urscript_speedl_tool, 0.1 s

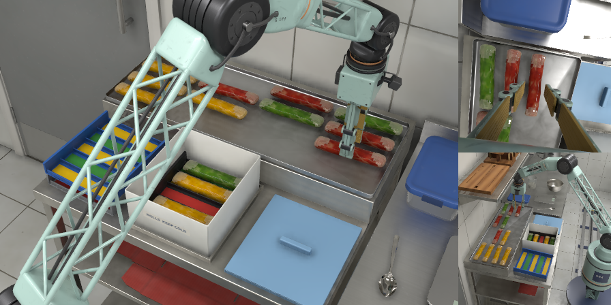R 306 1074 1167, 0 100 0, -45 0 -89, 54. Base. Camera 1209, 0 69 72, 100 0 0

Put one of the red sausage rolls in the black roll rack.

speedl(in_tool([-0.002, 0.000, 0.043, 0.01, 0.01, 0.05]), a=5)
rq_move(186)
set_base([0.000, 0.000, 0.00])
